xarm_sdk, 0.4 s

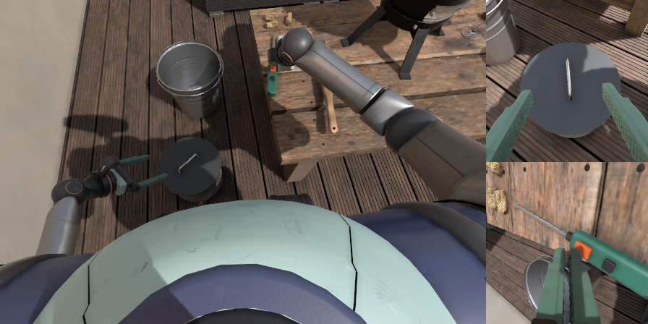R 623 -182 464, 62 -1 -79, -79 2 -62, 5. L 372 235 341, 45 -57 -69, -78 -62 0, 80. Camera 95 -8 1003, 36 -5 -93, -14 -99 0
right.set_servo_cartesian([623.1, -182.2, 464.5, -141.8, 0.1, -91.3])
right.set_gripper_position(49)
left.set_servo_cartesian([371.5, 234.9, 341.3, 179.8, -46.7, -51.4])
left.set_gripper_position(845)

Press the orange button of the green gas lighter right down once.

right.set_servo_cartesian([573.2, -186.9, 522.9, -142.2, 0.0, -91.1])
right.set_gripper_position(617)
left.set_servo_cartesian([371.5, 235.0, 341.3, 179.8, -46.8, -51.4])
